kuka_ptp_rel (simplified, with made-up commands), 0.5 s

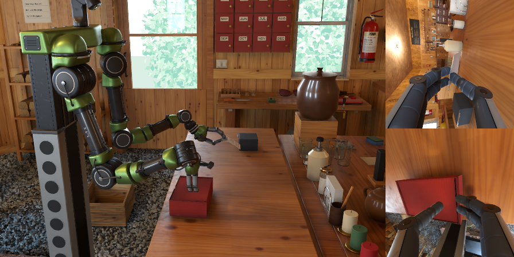R joints 11 12 105 64 -110 108, 520 -171 967, 5 31 -95, -3 -95 -31, 24, tips 0 -21 145, 12 20 146, -12 20 147. L joints 27 -3 112 16 -73 -25, 602 383 982, 98 2 -19, -19 0 -98, 0, tips 0 7 145, 12 -7 147, -12 -6 147. Torso joints 654. Base. Camera 693 -1566 1650, -12 95 -30, 99 12 -1

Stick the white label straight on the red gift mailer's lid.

R: PTP_REL {A1 -0.01, A2 0.04, A3 -0.07, A4 -0.02, A5 0.02, A6 -0.01}
L: PTP_REL {A1 -17.70, A2 -10.39, A3 9.75, A4 -10.84, A5 2.94, A6 16.41}
